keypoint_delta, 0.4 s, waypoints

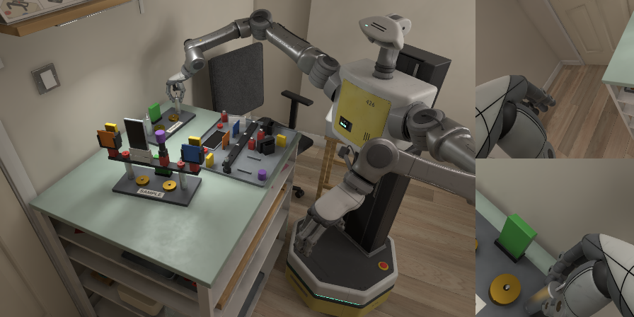R -293 776 1481, 0 100 0, -95 0 30, 17, tips 16 33 134, 27 65 135, 12 67 135, -11 43 65. L 197 638 535, 0 100 0, 86 0 51, 104, tips 9 10 133, 25 -112 135, 6 -113 135, -11 -113 131. Base. Camera 872, 0 61 79, 100 0 0

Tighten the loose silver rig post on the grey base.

R499500498481499500518499503t506540481i496485494m494477489r500502496 L500501499 B500500500
